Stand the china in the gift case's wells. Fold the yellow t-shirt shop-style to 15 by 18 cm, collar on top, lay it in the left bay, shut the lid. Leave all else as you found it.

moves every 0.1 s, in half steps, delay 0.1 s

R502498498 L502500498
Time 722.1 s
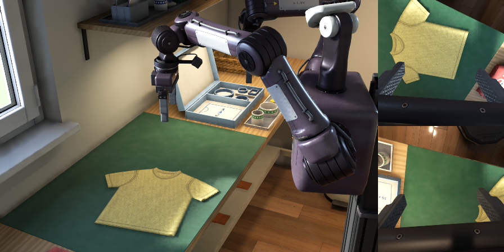C528 R553659651500600500485500401110e627591636 L483648558500600500485500401110e542585504

B500498499
B499494498
L504498498 B499488496
B498482494
B497477492
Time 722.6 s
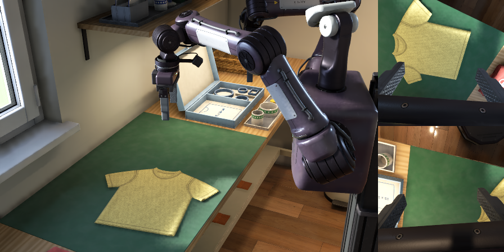C528 R555659655500600500485500401110e628591638 L484648562500600500484500401110e543585508

B496471490
B496466489
B495462487
B494458485
B494454484
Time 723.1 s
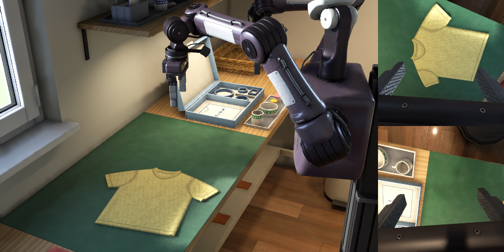C528 R565659675500600500480500402110e637591654 L491649585500600500480500402110e546585526

B494450483
B493447482
B493445481
B493443481
B492442480
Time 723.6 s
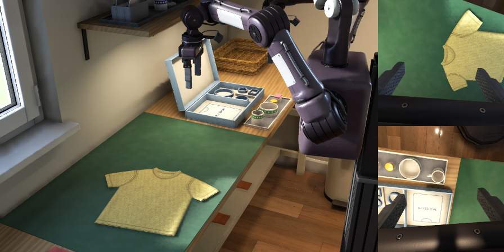C528 R584659705500600500474500404110e653591678 L503648621500600499473500404110e554585557

B492442480
B492442480
B493442480
B493443481
B493445481
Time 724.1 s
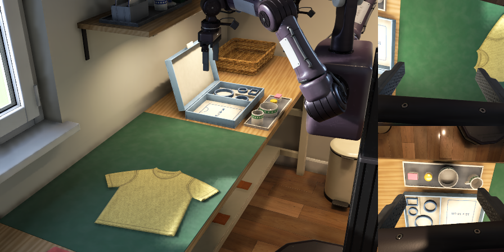C528 R606659738500600500466500406110e674591705 L520648660500600500466500406110e565585592

B493447482
B493450483
B494454484
B494458485
B495462487
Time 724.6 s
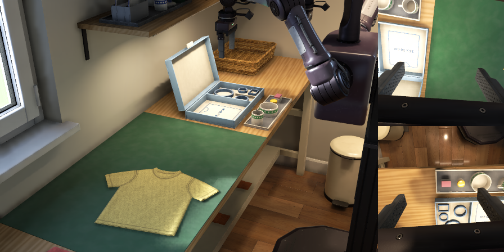C528 R628659764500600499460499408110e694591728 L537648692500600499460499408110e578585622

B496466489
B497471490
B497477492
B497482494
B498488496
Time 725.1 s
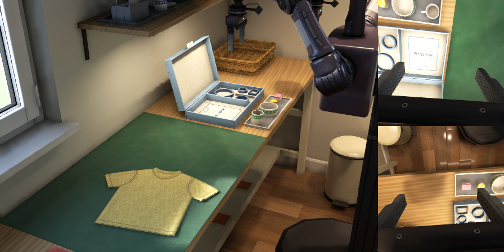C528 R641659779500600499457499410110e707591741 L547649711500600499456499410110e586585641

B500494498
hold
hold
hold
hold
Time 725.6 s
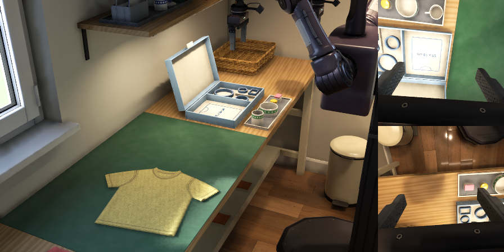C528 R643659781500600500456500410110e709591744 L548649713500600500456500410110e588585644

hold
hold
hold
hold
R496500496500496500500
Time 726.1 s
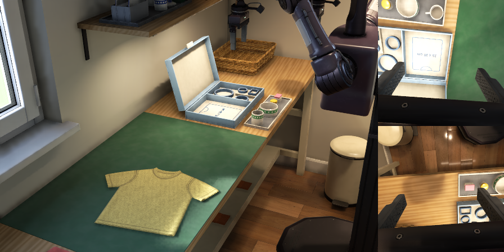C528 R643659781500600500456500410110e709591744 L549648713500600500456500410110e588585644

R492504497500492500500e488490499
R484508498500486500500e482490502
R474512499500480500500e479494514
R466516500500474500500
R462518500502470500500
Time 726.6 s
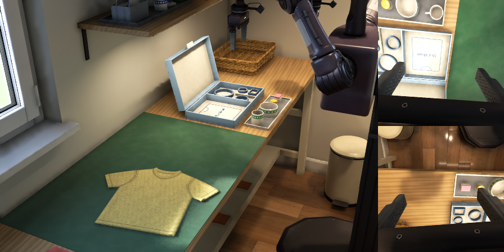C528 R638661781500600499468499405110e706589745 L549648713500600500456500410110e588586644

R460520500502468502500
R460518498500468502500
R460518498500470500500
R460520498500470500500
R460520500500468502500
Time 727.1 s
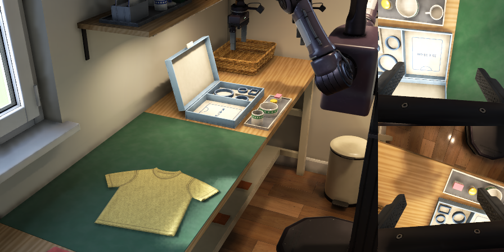C528 R627667782501600500497500400110e698588751 L549648713500600500456500410110e588585644

R460518500500468502500e463502526
R460518498500468500500e462510534
R460518498500468500500e462514536
R460520500500470500500
R460520500500470502500
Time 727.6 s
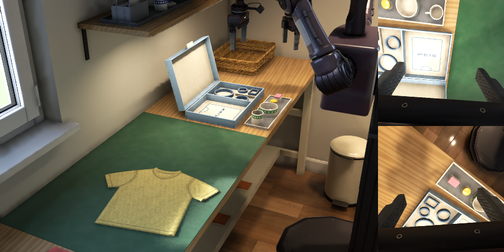C528 R615673782501600499528499404110e688590759 L549648713500600500456500410110e588585644

R460518498502468502500e458506519
R460518498502468502500e459514525
R462520498500470500500e457516527
R460520500500470500500e454516523
R460518500500468500500e455510515
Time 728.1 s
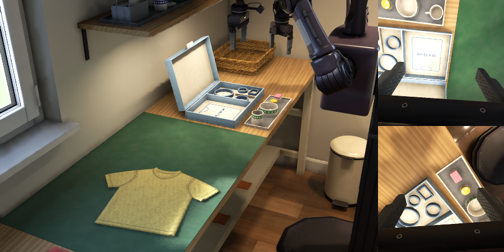C528 R604679783501600500555500416110e677592764 L549648713500600500456500410110e588585644

R460518500500468502500e455510513
R460518498500470502500e455514515
R460518498500470500500e453518515
R460518500502468500500e453520513
R462520500502468500500e455520513
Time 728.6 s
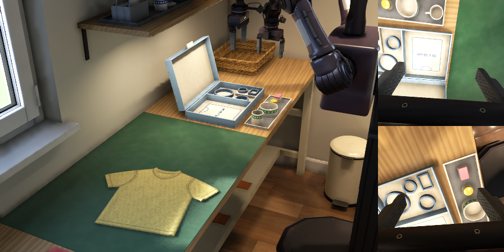C528 R592685784501600500577499437110e666595768 L549648713500600500456500410110e588585644

R466516500500472502500e461518512
R472512499500478502500e466512506
R482508498500486500500e474510503
R488504497500490500500e480510504
hold
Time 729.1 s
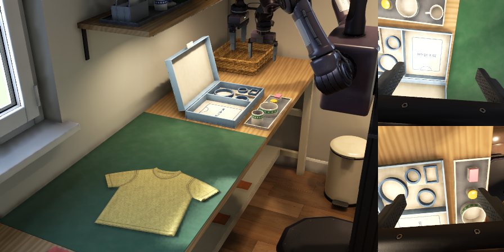C528 R584689784501600500589499455110e657599770 L549648713500600500456500410110e588585644

R500500496
hold
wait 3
R502496496
hold
R504496496
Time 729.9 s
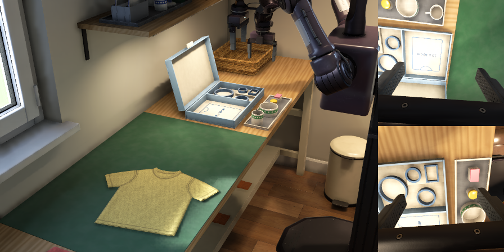C528 R584689784500600500590500456110e656600771 L549648713500600500456500410110e588585644

hold
hold
hold
R503504492
R504510485500500500492
R509518475
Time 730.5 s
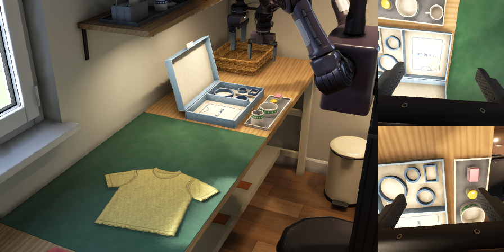C528 R584690783500600500590500456110e657600771 L549648713500600500456500410110e588585644

R514526466500500500484
R519534458
R521538453500500500477
R520540449
R520542449500500500492
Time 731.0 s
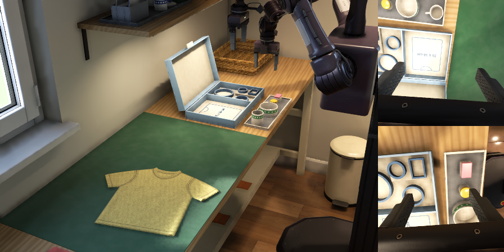C528 R588699773500600500590500456085e659602773 L549648713500600500456500410110e588585644

R520544449
R520542449500500500491
R520542449
R520540449500500500494
R517536456
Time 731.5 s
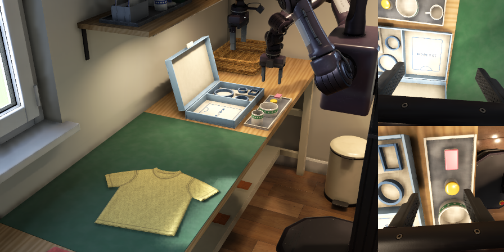C528 R594711760501600500590500456062e658606776 L549648713500600500456500410110e588585644

R516530462
R511520473
R506512483
R505504491
R504500496500500500497
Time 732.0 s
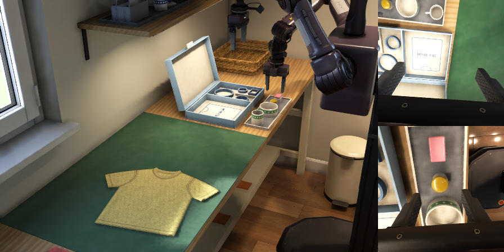C528 R597718753501600500590500456062e655608776 L549648713500600500456500410110e588585644

R502498498500500502497
hold
hold
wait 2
R500504498
R500510498500500500497
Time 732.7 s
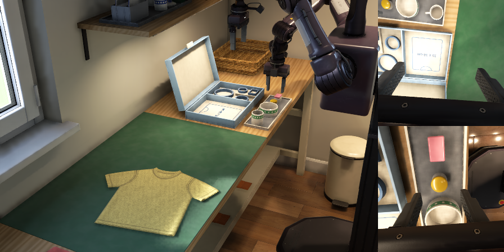C528 R597718752500600500590500456059e656609776 L549648713500600500456500410110e588585644

R500516498
R500524498500500500497
R500532498
R498536500
R498538500
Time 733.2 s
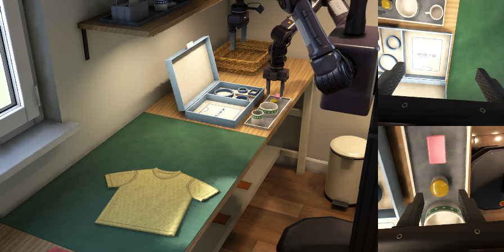C528 R597724753500600500590500456053e653611777 L549648713500600500456500410110e588585644

R500536498
R502530498
R502524498500500500497
R502516498
R500508498
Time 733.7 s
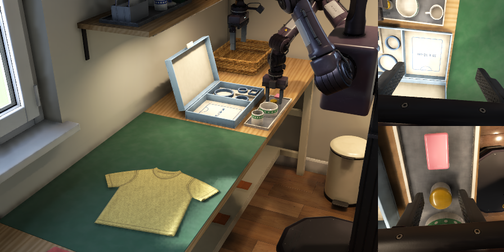C528 R596733753500600500590500456053e648615778 L549648713500600500456500410110e588585644

hold
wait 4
R502498498500500500496
hold
hold
hold
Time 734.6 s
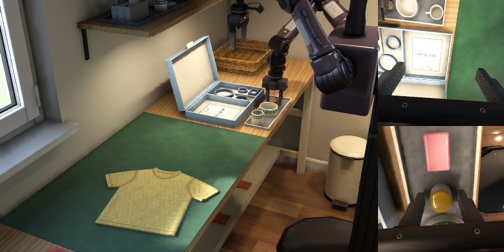C528 R596734753500600500590500456050e647616778 L549648713500600500456500410110e588585644

hold
R500500496502500500496
hold
R502498498500500500496
hold
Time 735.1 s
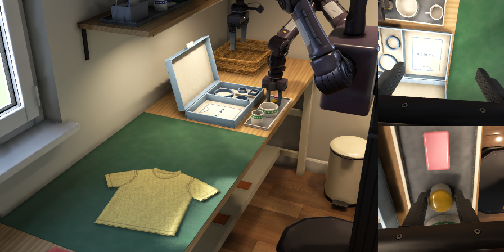C528 R596735753500600500590500456038e646616777 L549648713500600500456500410110e588585644

R502498498500500500496
hold
R500498498500500500496
hold
R502498498500500500496
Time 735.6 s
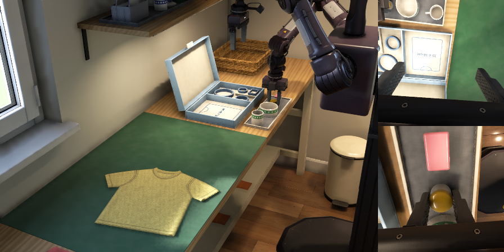C528 R596734753500600500590500456033e647616778 L549648713500600500456500410110e588585644

hold
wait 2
R500490498
R500482498
R500468498
R498458502e518488498
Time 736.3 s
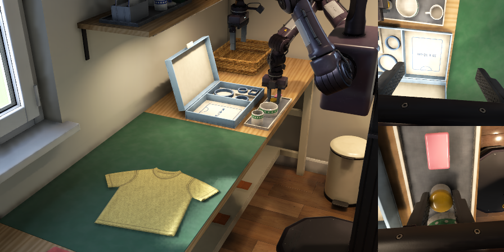C528 R596732753500600500590499456033e648615778 L549648713500600500456500410110e588585644

R489452511e514486496
R476452523e505484493
R462460538
R453470550
R446478558
